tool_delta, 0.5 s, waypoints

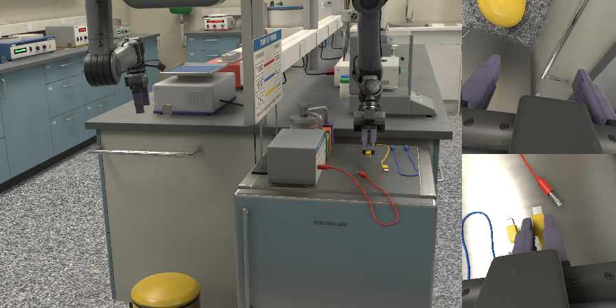R 402 498 1808, -16 72 -68, -97 0 23, 15. L -330 408 2164, 8 99 7, 6 -7 100, 94. Base. Camera 562, -1 27 96, 100 3 0

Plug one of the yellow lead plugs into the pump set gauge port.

R487519460449501553486 L500500500
